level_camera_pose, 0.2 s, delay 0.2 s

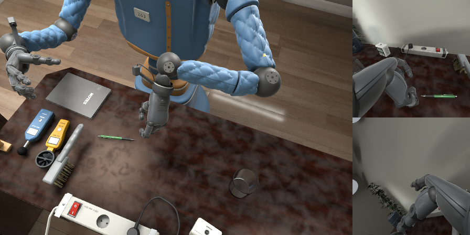R -348 557 455, 95 -4 -31, -31 -24 -92, 96, tips 17 -13 122, 29 106 124, 6 107 125, -18 107 121. L -87 738 393, -50 87 -2, -24 -12 96, 16, tips 18 -23 107, 26 -69 109, 6 -44 75, -13 -40 66. Camera 1613, 3 87 50, 100 -3 0
R413639364595496469469476408096t500500500i500500500m500500500r500500500 L478685348450587498476488596016t500500500i500500500m500500500r500500500

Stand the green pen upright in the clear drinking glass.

L475698350458591504481487597016i500500501
